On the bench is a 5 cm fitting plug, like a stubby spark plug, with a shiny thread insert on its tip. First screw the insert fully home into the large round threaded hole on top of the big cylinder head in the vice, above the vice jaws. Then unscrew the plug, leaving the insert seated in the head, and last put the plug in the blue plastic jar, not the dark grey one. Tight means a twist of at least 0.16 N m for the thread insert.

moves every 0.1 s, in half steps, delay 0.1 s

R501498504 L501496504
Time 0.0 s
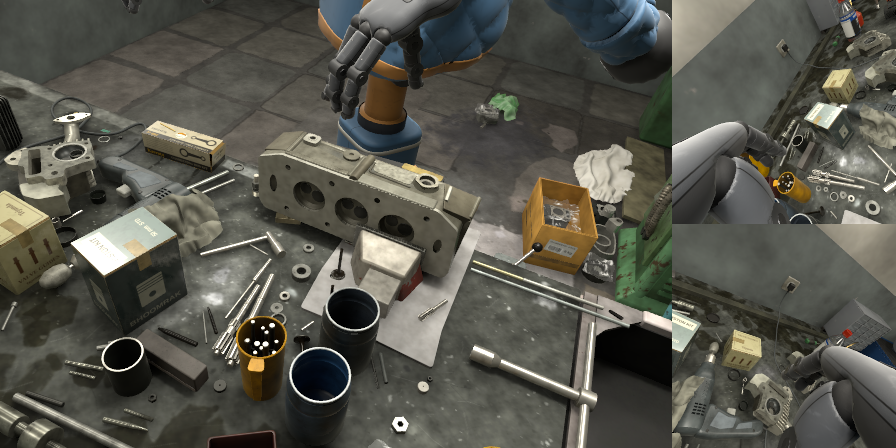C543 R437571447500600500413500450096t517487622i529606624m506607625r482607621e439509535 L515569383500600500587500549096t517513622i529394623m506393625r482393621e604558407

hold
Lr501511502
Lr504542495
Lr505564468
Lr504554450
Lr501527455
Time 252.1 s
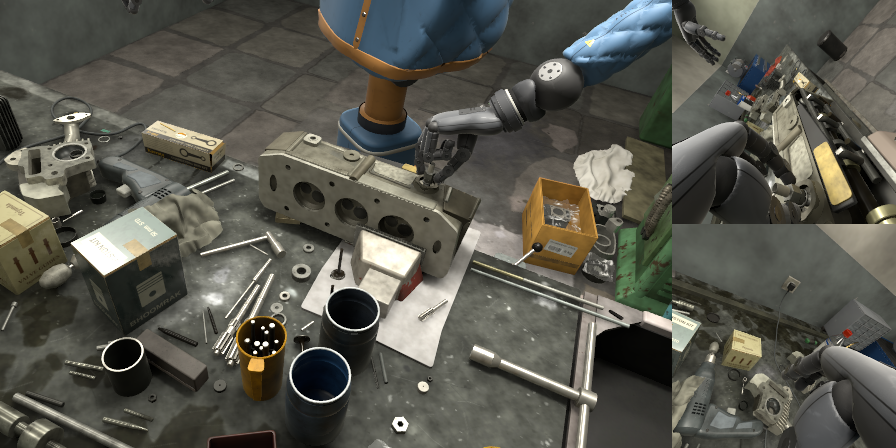C543 R437571447500600500413500450096t517487622i529606623m506607625r482607621e440507535 L547617409476595479593516468006t516468623i525437625m506455563r486457557e631520423

L498498501500576500500
L497498499500594500500t501502500m500501504r500501503e446514440
L497498499500600500500m500500506r500502506
L498498501499600498500m500500506r500503507
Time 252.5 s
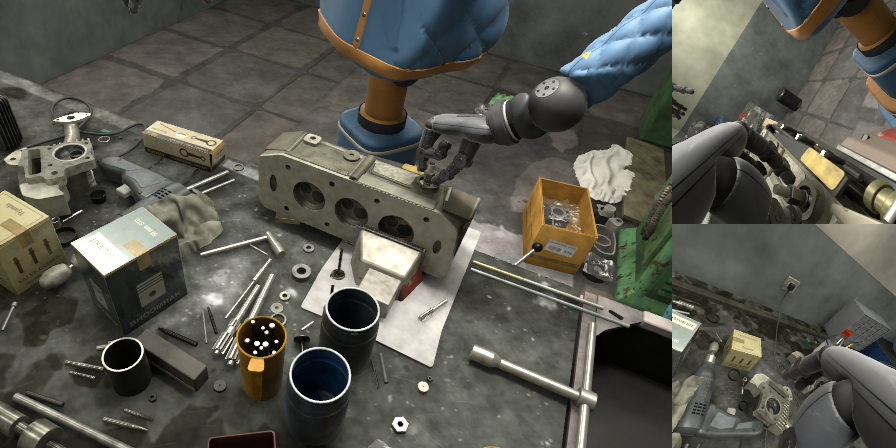C543 R437571447500600500413500450096t517487622i529606623m506607625r482607621e439507535 L546617409468595494564517425010t516471623i525435625m506455564r486457557e623520413

L499496503499600498500m500500506r500502506
L497496503500602500500m500500505r500501504
L494498502500602500500m500501505r500500503
L494498502499600498500
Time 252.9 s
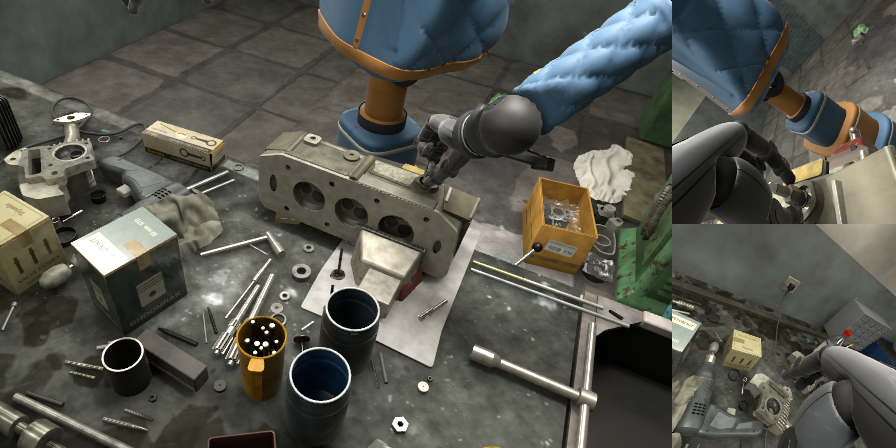C543 R437571447500600500413500450096t517487622i529606623m506607625r482607621e439507535 L546617410473595518493517402011t517472623i525435625m506456571r487460565e607527401

L495498504499600498500
L496496506498602501500m500500501e420524474
L496496508498602501500
L498496507499602498500
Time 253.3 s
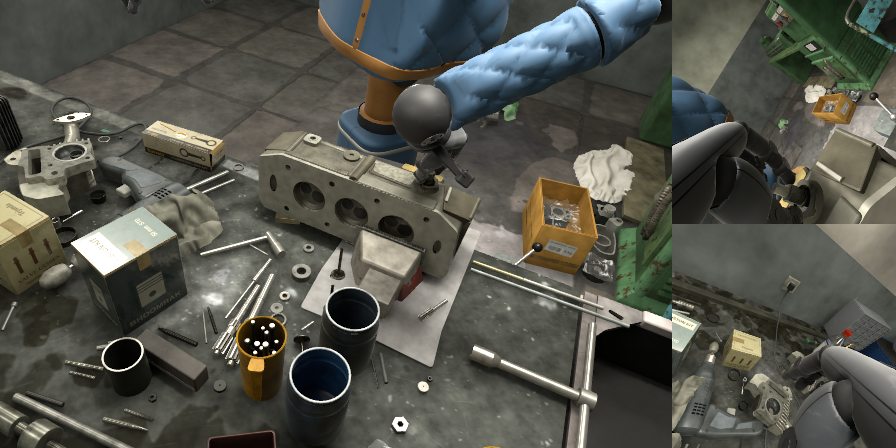C543 R437571447500600500413500450096t517487622i529606623m506607625r482607621e439507535 L546617410493595531426516435010t517472623i525435625m506456574r487460566e590534394

L498498507499602498500
L498498507500600500500e447510493
L501498508500600500500
L501498508498600501500
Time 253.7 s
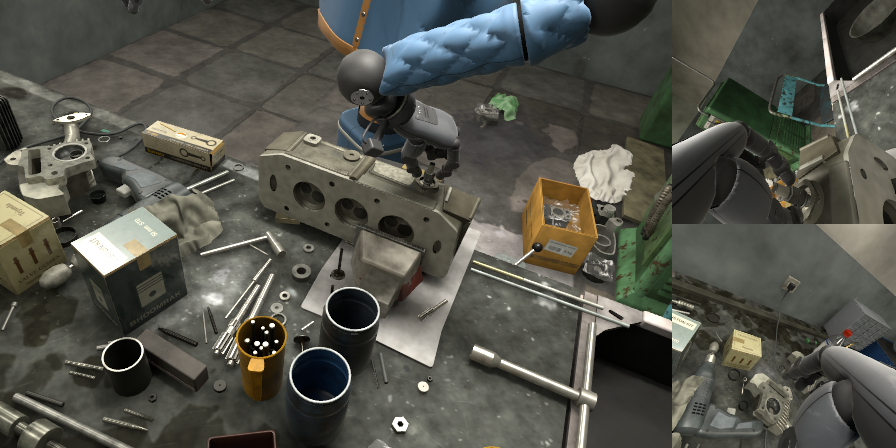C543 R437571447500600500413500450096t517487622i529606623m506607625r482607621e439507535 L546617411518595527402517506010t517472623i525435625m506456575r487460566e577538392

L501498508498600501500
L502498506500600500500
L502498506500598500500e496500499
L502496506498582501500
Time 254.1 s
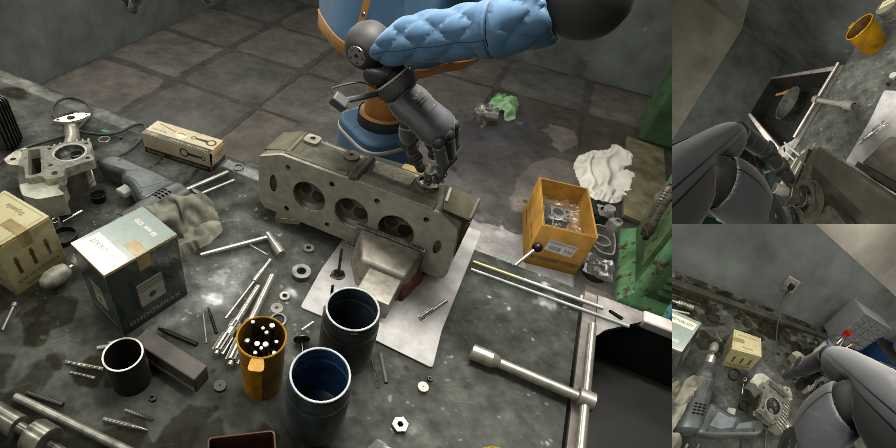C543 R437571447500600500413500450096t517487622i529606623m506607625r482607621e440507535 L547617411531595507435516574010t517472623i525435625m506456575r487460566e572540392

L501496504498556501500
L501498502500530500500
L501498502
hold
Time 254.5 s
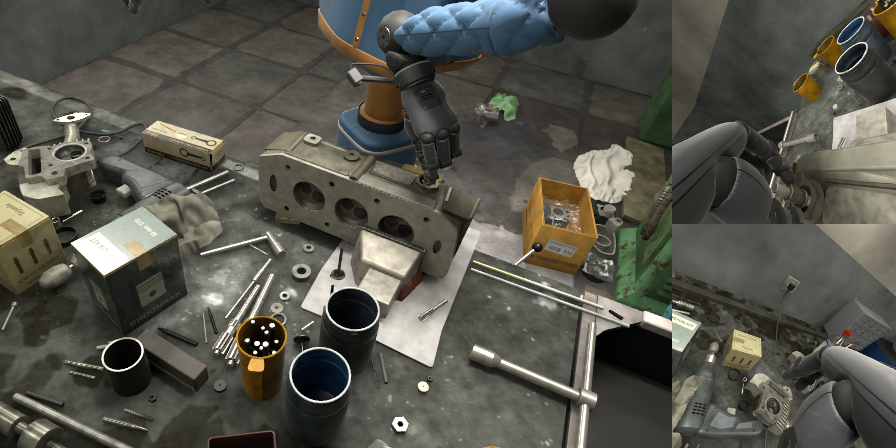C543 R437571447500600500413500450096t517487622i529606623m506607625r482607621e440507535 L547617411531595492475516595010t517472623i525435625m506456575r487460566e573539392

hold
Lt500497500i500504500
hold
hold
Lt500497500i500499500
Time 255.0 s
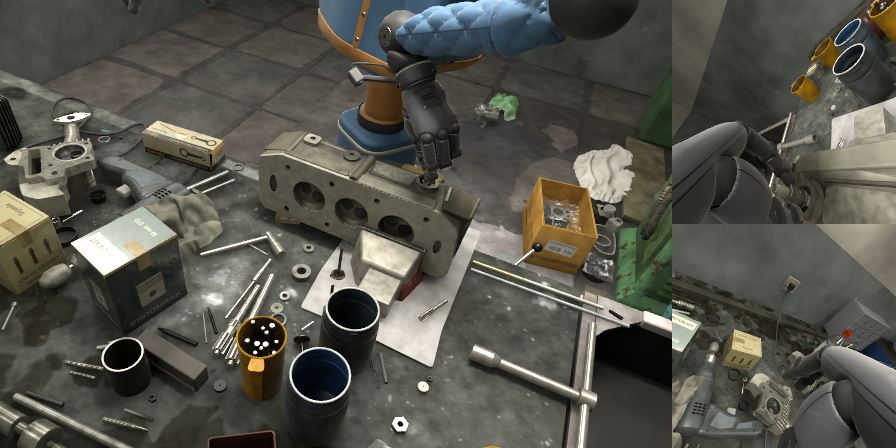C543 R437571447500600500413500450096t517487622i529606623m506607625r482607621e440507535 L547617411531595492475516595007t517470623i525437625m506456575r487460566e573539392

hold
Lt500497500
Lt500497500
Li500504499
Lt501493498i499509498m500500497r500500498
Lt501494498i499508498r500500497
Lt501493498i499507498m500500497
L501496502t501493498i499507498m500500497r500500497
Lm500500497r500500497
Lt501492498m500500497
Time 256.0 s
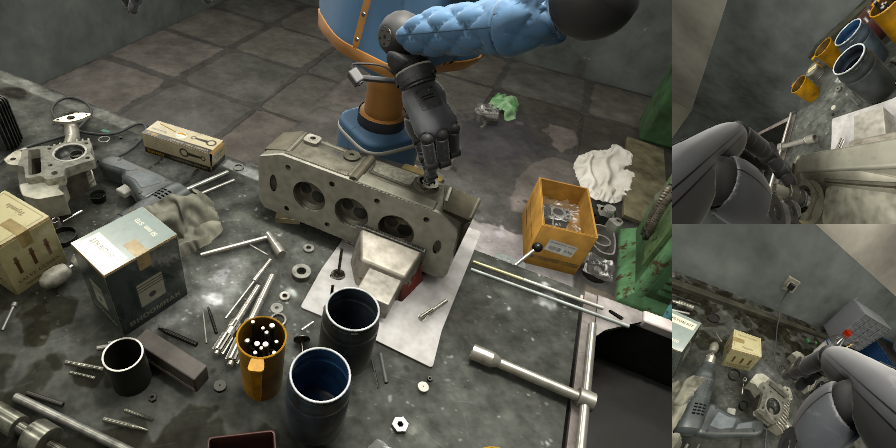C543 R437571447500600500413500450096t517487622i529606623m506607625r482607621e440507535 L547617411531595492475516595003t516467623i525438624m506456571r487460563e573539392

L501496502500498500500t502491498i500508498m500500497r500500497
L501496504500494500500m500500497
L501496502498486501500t502490497i499509497m500500497r500499497
L501498502498474501500i499510497m500500497
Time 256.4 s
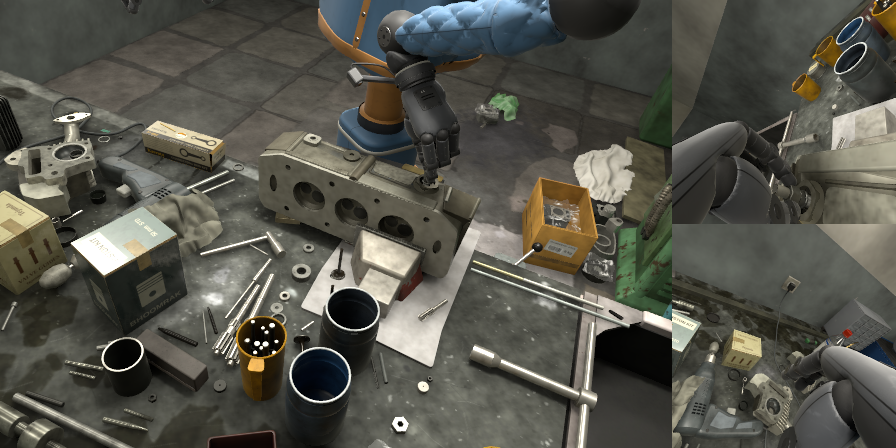C543 R437571447500600500413500450096t517487622i529606623m506607625r482607621e440507535 L547617411531595493473516595002t516466623i525439625m506456568r487460560e573539392

L499498503500458500500t503489497m500500497r500499498
L501496502500444500500m500499498r500499499
L500496500500430500500t504489497i499511497r500499499
L500498500500416500500i499511496m500499499r500499499
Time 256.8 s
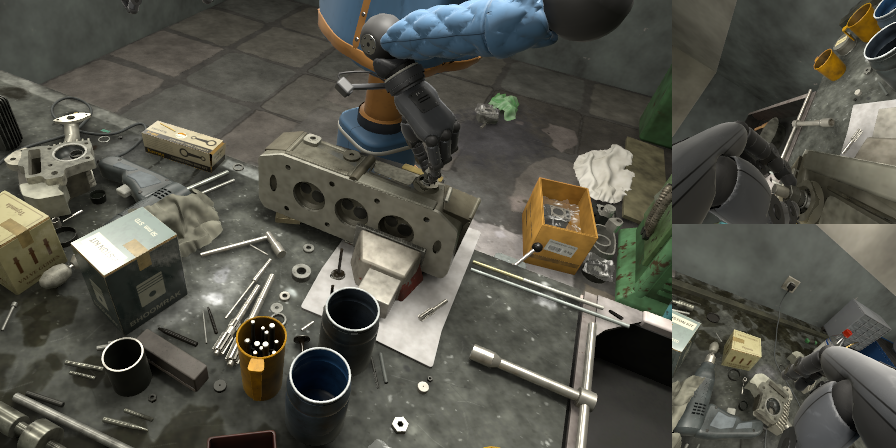C543 R437571447500600500413500450096t517487622i529606623m506607625r482607621e440507535 L547617411532595502445517582002t515466623i525439625m506456564r487459557e572540392

L500498500500408500500t504488496r500499499e508488497
L502496499500406500500i499512495
L500496500501406502500t504487496i499512496
L503498501501408502500t504485495i499514495
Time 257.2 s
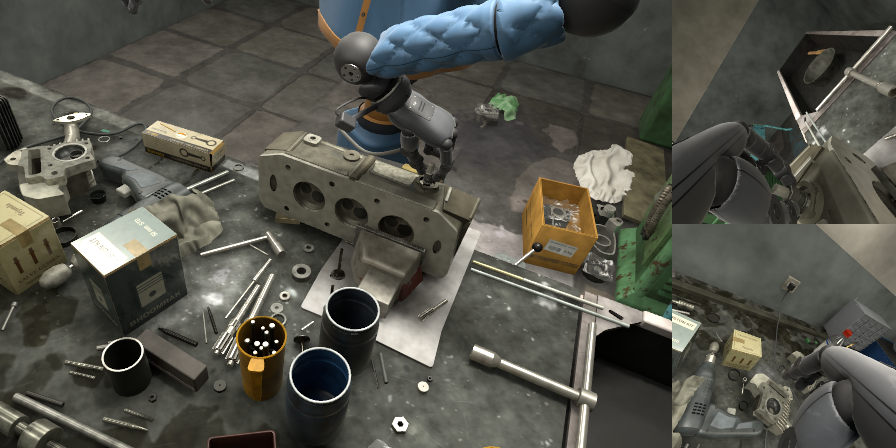C543 R437571447500600500413500450096t517487622i529606623m506607625r482607621e440507535 L546617411523595521406517529003t515466623i525439625m506455563r486457556e574538391

L503496501500408500500t504485495i499515494
L503496501500408500500t505484495i499516494
L503496501501408502500
L503496501501408502500t505483495i499517494
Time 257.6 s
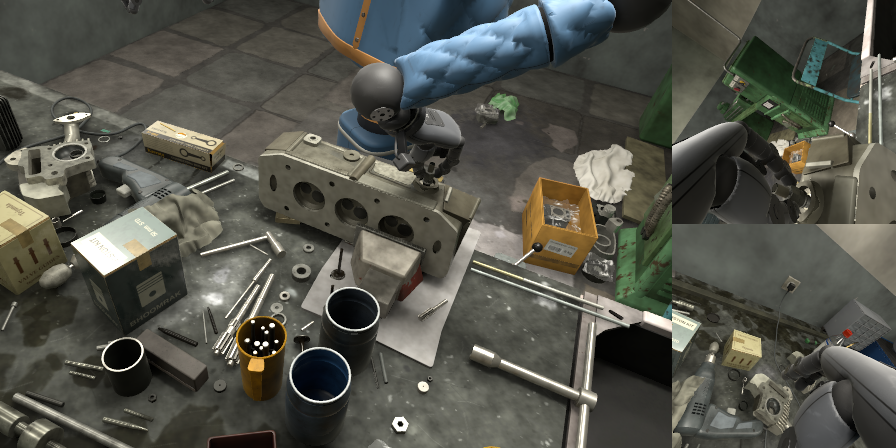C543 R437571447500600500413500450096t517487622i529606623m506607625r482607621e439507535 L546617410503595531410517459002t515465623i525439624m506455563r486457556e584536393

L503496503500408500500t505483494
L503496503500408500500
L503498503501406502500
L504498505501406502500
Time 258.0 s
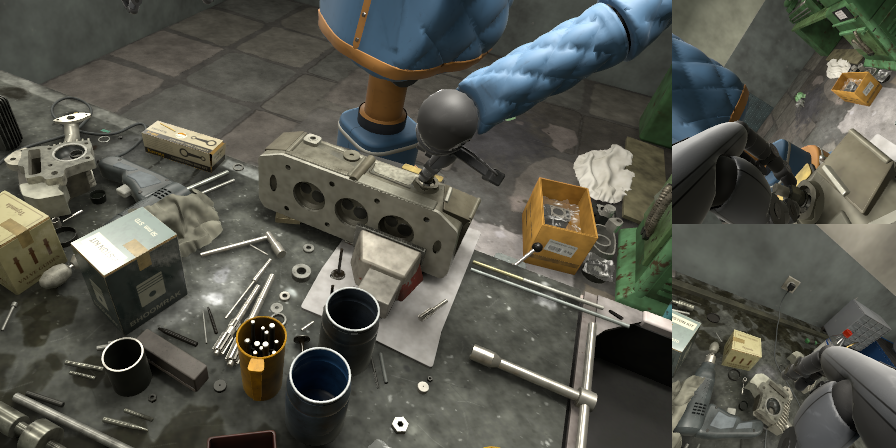C543 R437571447500600500413500450096t517487622i529606623m506607625r482607621e439507535 L546617410485595527452516414002t516465623i525439625m506455563r486457556e599531397

L504496505501408502500e572468539
L502496506498408501500
L502498506498406501500
L502498506499408503500e560472552
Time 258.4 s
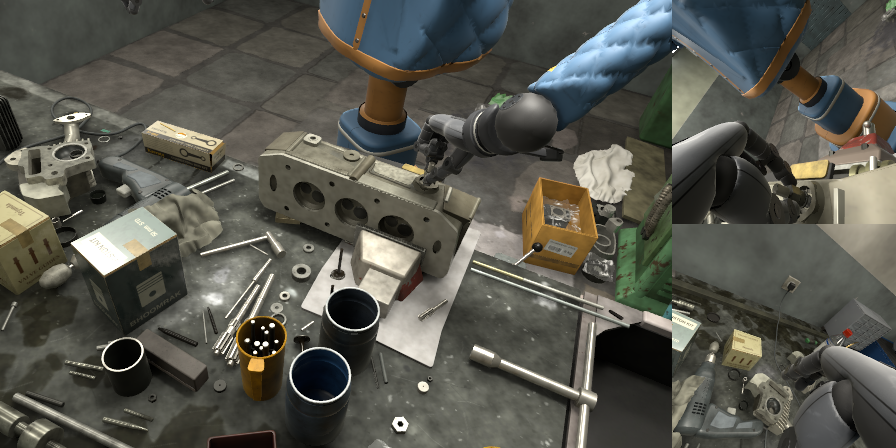C543 R437571447500600500413500450096t517487622i529606623m506607625r482607621e439507535 L546617410470595510521517404002t516465623i525439625m506455563r486457556e615523406

L501496504499408503500
L499498504498406501500
L499498504500420500500
L501498504500448500500
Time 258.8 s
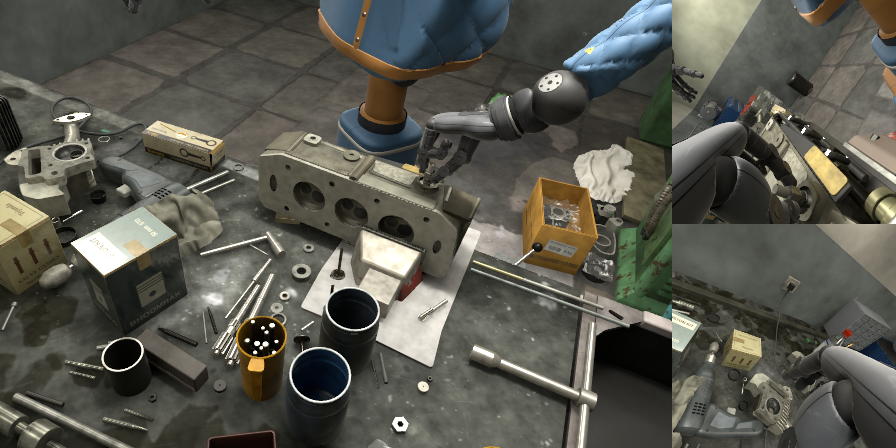C543 R437571447500600500413500450096t517487622i529606623m506607625r482607621e439507535 L547617410473595485585516450002t516466623i525440625m506455563r486457556e627518418

L501498502498472501500
hold
L501498502500498500500
hold
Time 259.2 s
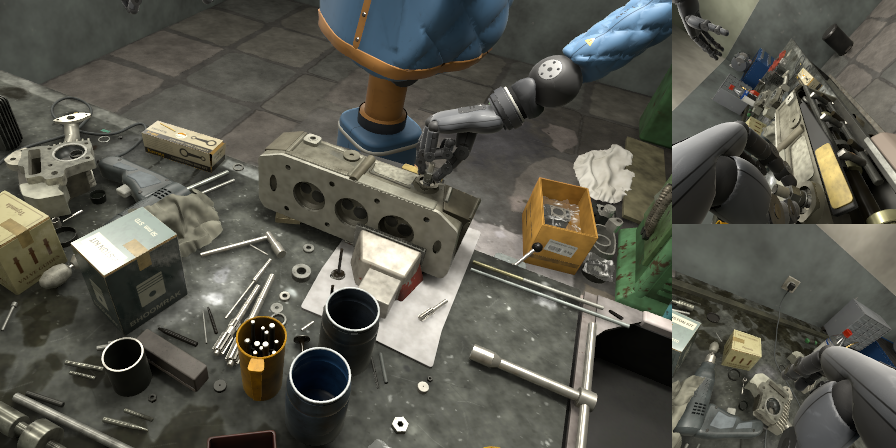C543 R437571447500600500413500450096t517487622i529606623m506607625r482607621e440507535 L547617410477595478595516474002t516466623i525440625m506455563r486457556e632520424

hold
Lt502491497i499509497
L501498502498502501500t499500500i500501500
L500498500498506501500t500501500i500499500
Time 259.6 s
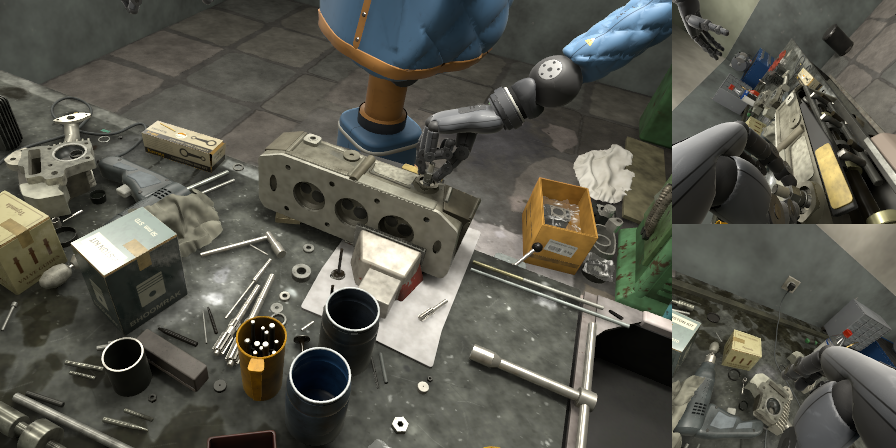C543 R437571447500600500413500450096t517487622i529606623m506607625r482607621e440507535 L547617410477595478595517474003t515466623i525440625m506455563r486457556e632520424

L502498499500510500500t500501500i500498500
L502498499500518500500t501502500i500498500
L500498500500532500500t500503500i500498500e484494478
L500498500500560500500t500503500i500497500
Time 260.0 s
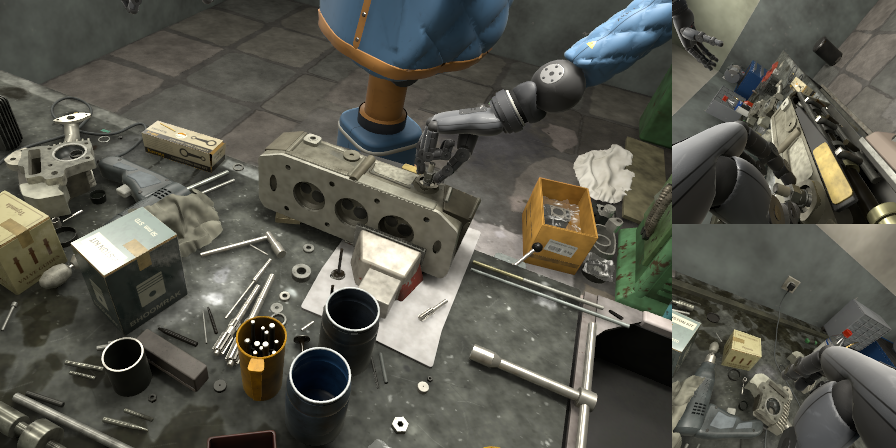C543 R437571447500600500413500450096t517487622i529606623m506607625r482607621e440507535 L547617409475595481591517462006t515468623i525437625m506455563r486457556e630519422

L498496501500588500500t500502500
L498496501500600500500t501502500i500499500m500501505r500501504
L498498501500600500500m500500506r500502506
L498498501499600498500t501502500m500500506r500502508
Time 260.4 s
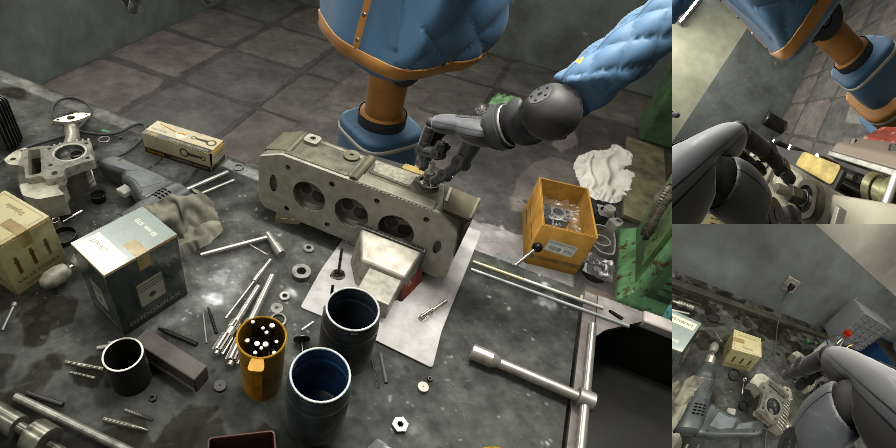C543 R437571447500600500413500450096t517487622i529606623m506607625r482607621e440507535 L546617409468595500548517414010t516471623i525434625m506456565r487458558e620520411

L496498501499602498500t501501500m500500506r500501506
L495496504500602500500m500500505r500500504
L495496504500600500500m500501505
L497498503500600500500r500500502
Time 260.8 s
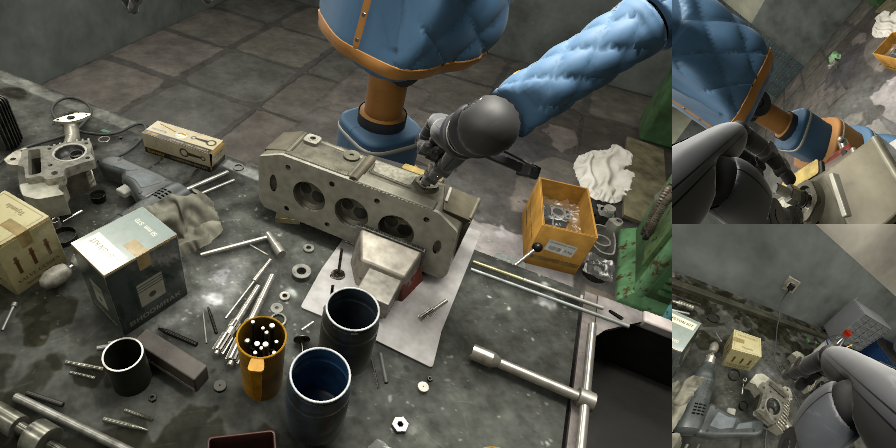C543 R437571447500600500413500450096t517487622i529606623m506607625r482607621e439507535 L546617410477595523474517405011t517472623i525435625m506456573r487459565e604528400

L495498504498602501500e418530470
L496496506498602501500
L496494506497602499500
L498498507499602498500
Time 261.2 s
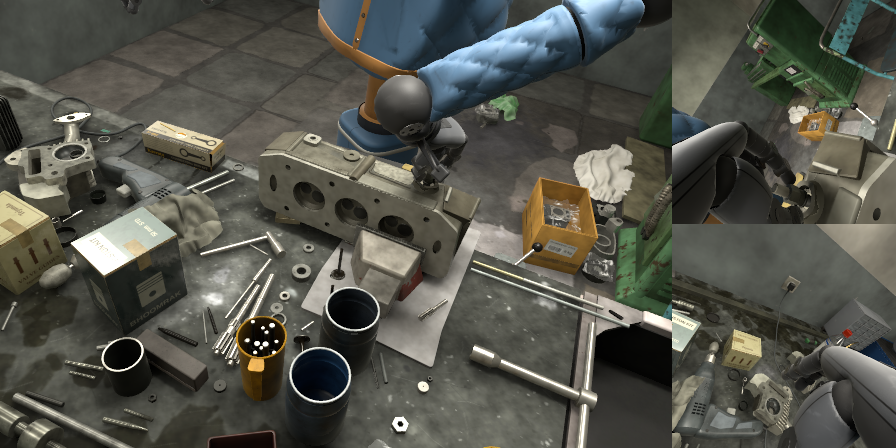C543 R437571447500600500413500450096t517487622i529606623m506607625r482607621e439507535 L546617410499595532415516450010t517472623i525435625m506456575r487459567e588535394

L496498508500602500500
L499496509500600500500
L501496508500600500500e459508497
L501498508500600500500e463496496
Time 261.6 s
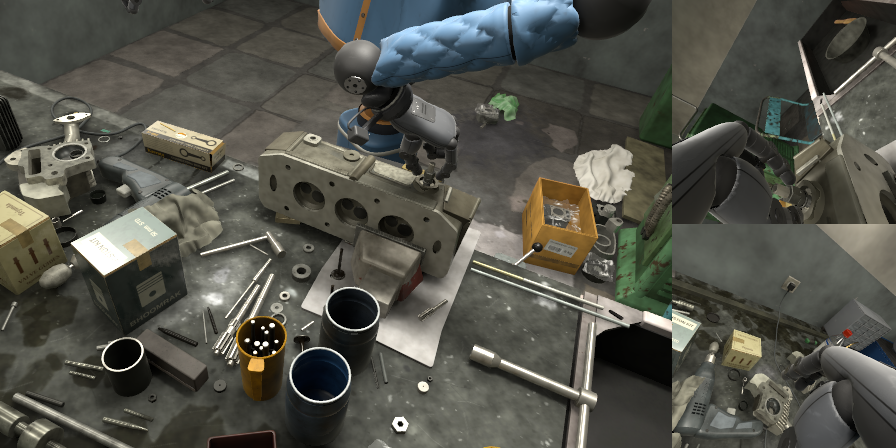C543 R437571447500600500413500450096t517487622i529606623m506607625r482607621e439507535 L546617411522595523405516525010t517472623i525435625m506456575r487459567e576539392

L500498506498600501500e470496498
L502498506498600501500
L504498505500594500500
L504496505500570500500
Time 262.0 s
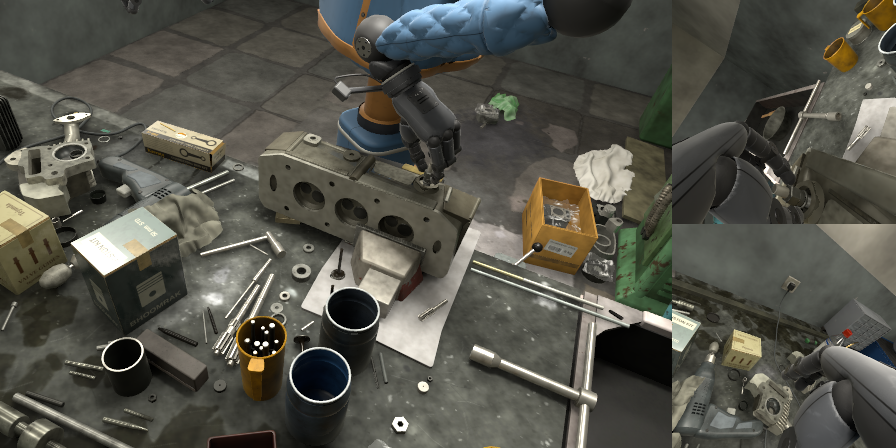C543 R437571447500600500413500450096t517487622i529606623m506607625r482607621e440507535 L546617411531595504442516580010t517472623i525435625m506456575r487459567e571539391

L501496504498542501500
L501498502498518501500
hold
hold
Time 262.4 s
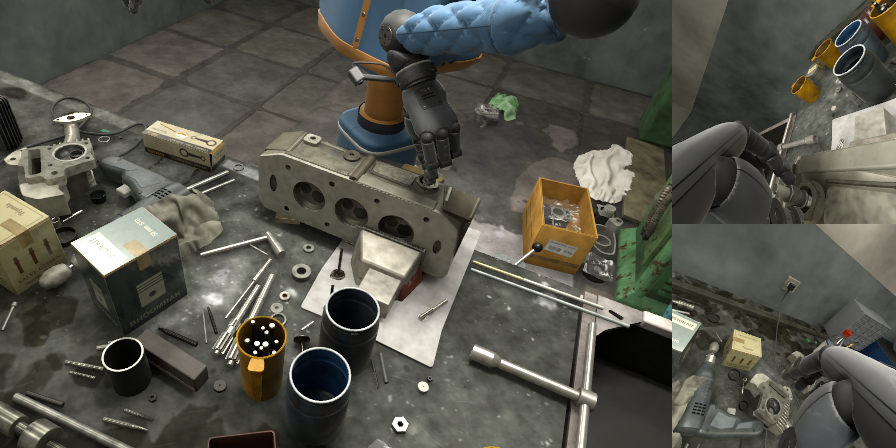C543 R437571447500600500413500450096t517487622i529606623m506607625r482607621e440507535 L547617411531595492475516596010t517472623i525435625m506456575r487459567e573539392

hold
Lt500496500i499506500
hold
Lt500496500i499506500
Lt500496500i500501499
Lt500498499i499505498
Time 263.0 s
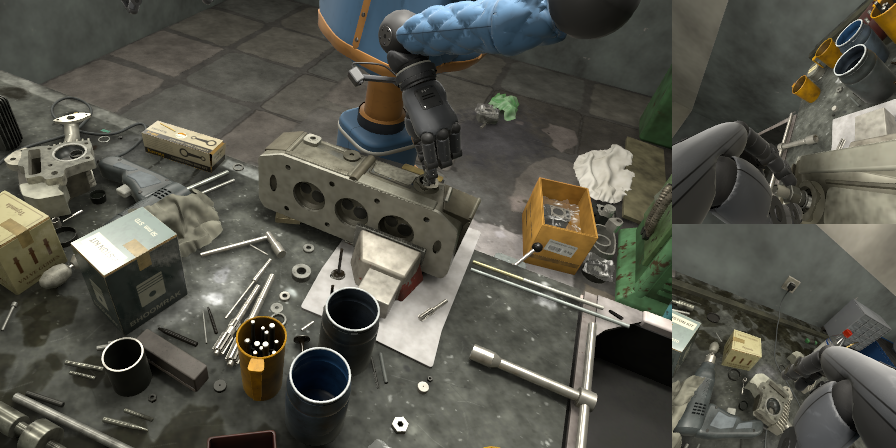C543 R437571447500600500413500450096t517487622i529606623m506607625r482607621e440507535 L547617411531595492475517595005t517469624i525438626m506456575r487459567e573539392

Lt501492498i499512496m500500498r500500498
Lt502489496i499516495m500500497r500500497
Lt501493498i499510497
Lt502492498i499511497m500500497r500500497
Lt502490497i499512495m500500497r500500497
Lt502488497i499514495m500500497
Lt503486496i499516494m500500497r500500497
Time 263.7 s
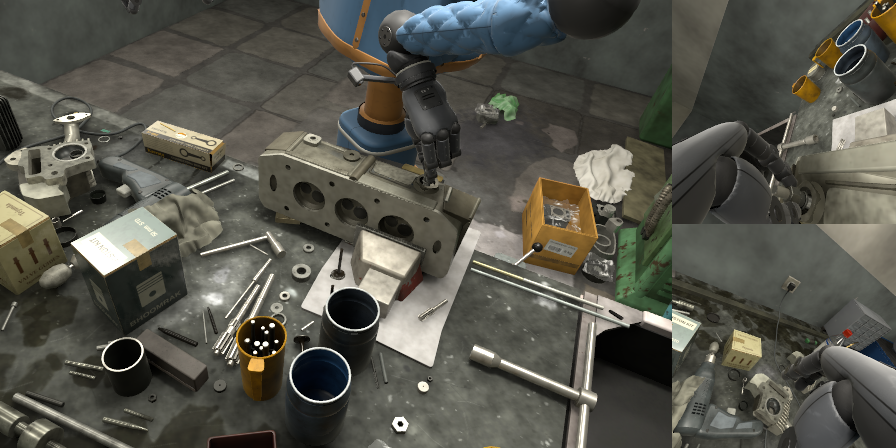C543 R437571447500600500413500450096t517487622i529606623m506607625r482607621e439507535 L547617411531595492475517595003t516468623i525440625m506456570r487459562e573539392

L499496504500498500500t503485495i499518493m500500497r500500497
L499496504500494500500t503484495m500500497
L499496504500486500500m500500497r500499497
L499496504500474500500m500500497
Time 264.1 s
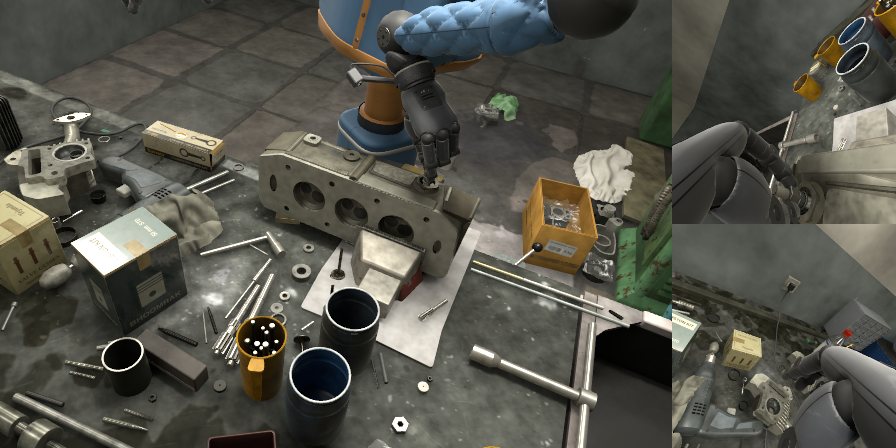C543 R437571447500600500413500450096t517487622i529606623m506607625r482607621e439507535 L547617411531595493471517594002t515467623i525440625m506456567r487459559e573539392

L499496504500458500500
L499496503500444500500e489494497
L501496502501428502500t505485495i499519492m500499499r500499499
L499496503501414502500
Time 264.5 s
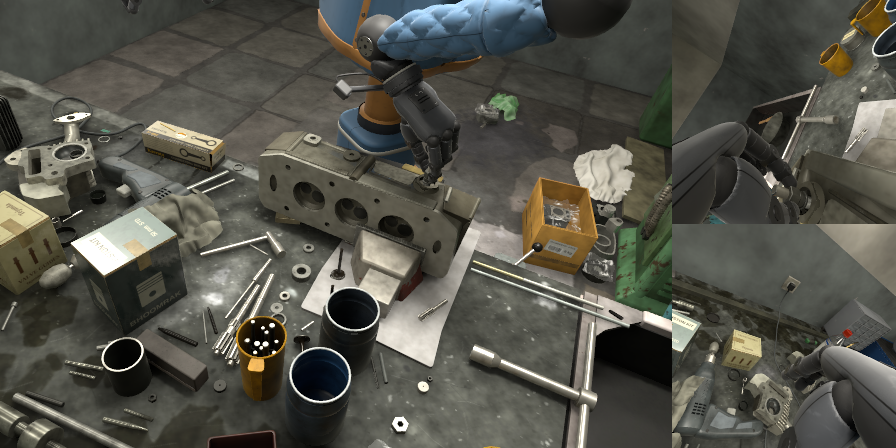C543 R437571447500600500413500450096t517487622i529606623m506607625r482607621e439507535 L547617411532595504440517578002t515466623i525440625m506456564r487458557e571539391

L500496500500408500500
L500496500500406500500
L500496500500406500500
L500496500501406502500
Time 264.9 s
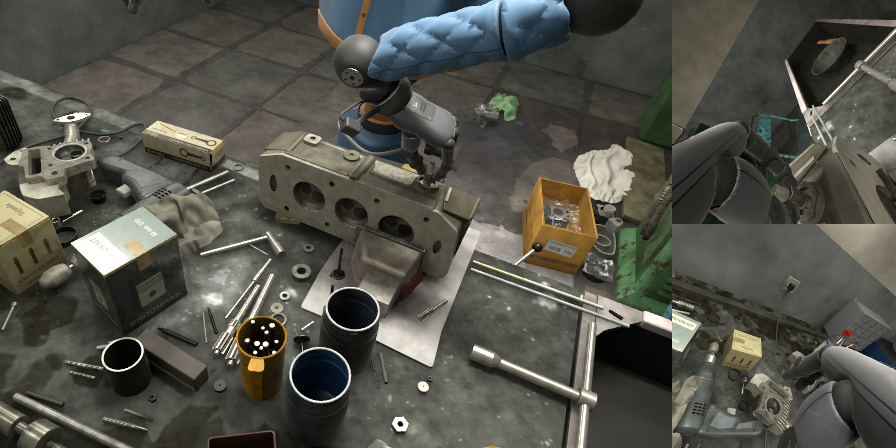C543 R437571447500600500413500450096t517487622i529606623m506607625r482607621e439507535 L546617411521595523404517520002t515467623i525440625m506455563r486457556e574538391

L501496502501406502500t505487496i499516494
L501496502501406502500t504489497i499514495
L501496502500408500500t504487496i499516494
L503496501500408500500t503489497i499515495
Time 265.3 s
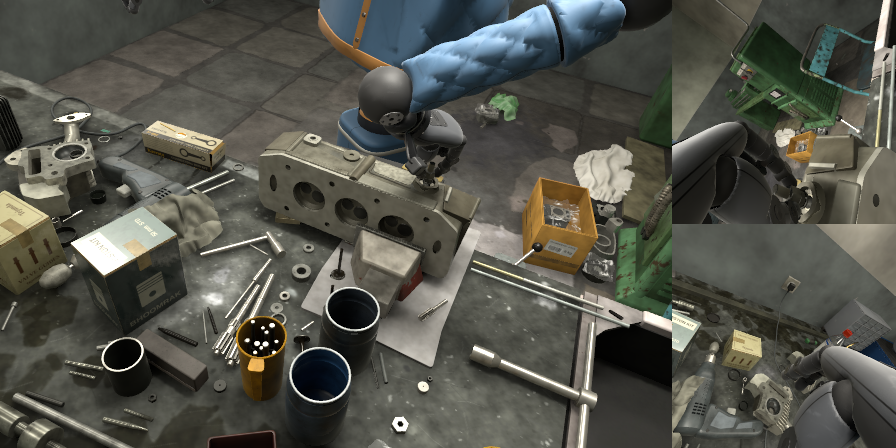C543 R437571447500600500413500450096t517487622i529606623m506607625r482607621e439507535 L546617410500595532415517451003t516467623i525440625m506455563r486457556e584536393

L503498501501406502500t504487496i499517493
L503498501501406502500t504489496i499515494
L503496501498408501500t503491497i499513495
L503496503498408501500t503489497i499515495
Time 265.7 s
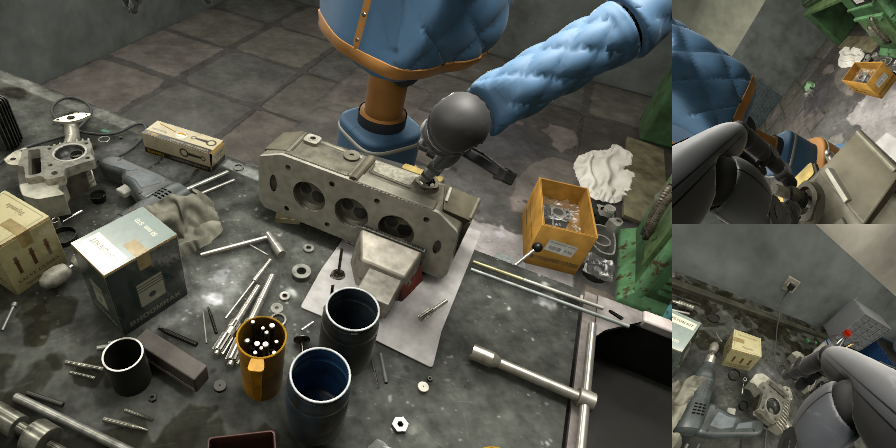C543 R437571447500600500413500450096t517487622i529606623m506607625r482607621e439507535 L546617410479595524469517406003t516467623i525440625m506455563r486457556e599531397

L503496503501408502500t503487496i499517493e575470540
L503498503501408502500t503485495i498518492
L501498504498406501500i498519492e571474554
L501496504498406501500
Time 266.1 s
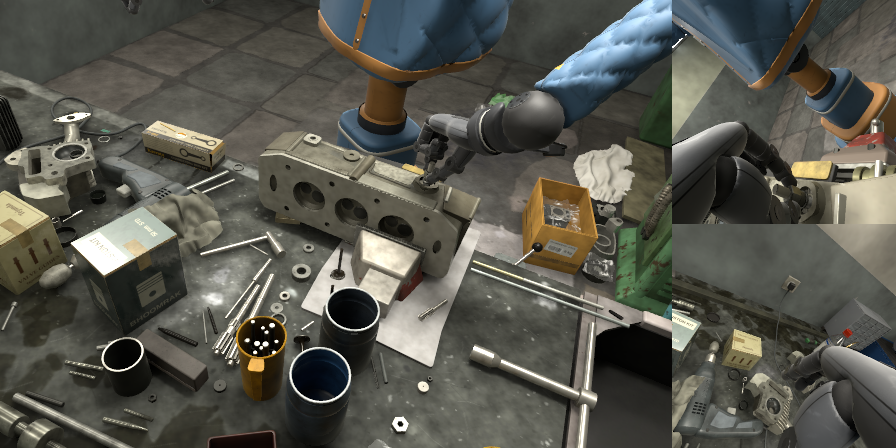C543 R437571447500600500413500450096t517487622i529606623m506607625r482607621e439507535 L546617410469595505538517409002t516467623i525440625m506455563r486457556e615524406

L502496506499408503500t504485495
L502498506498408501500
L501496504498422501500
L501496504498446501500
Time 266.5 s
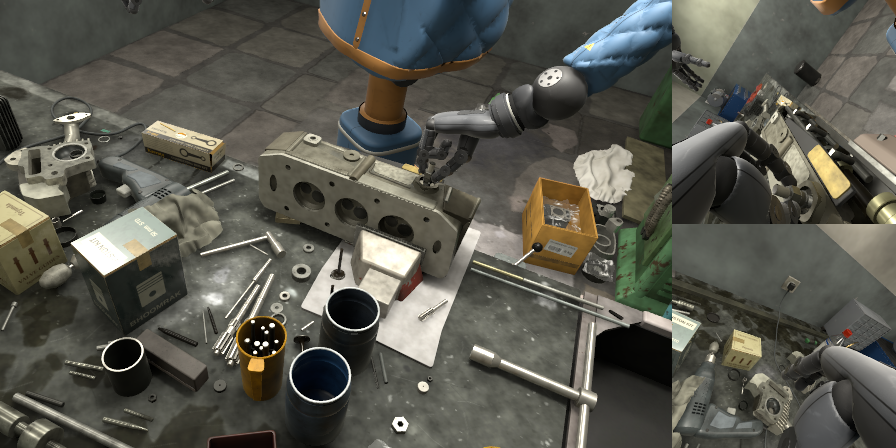C543 R437571447500600500413500450096t517487622i529606623m506607625r482607621e440507535 L546617410474595483588516456002t516466623i525440625m506455563r486457556e628519419

L501498504498470501500
hold
hold
L501498502500500500500
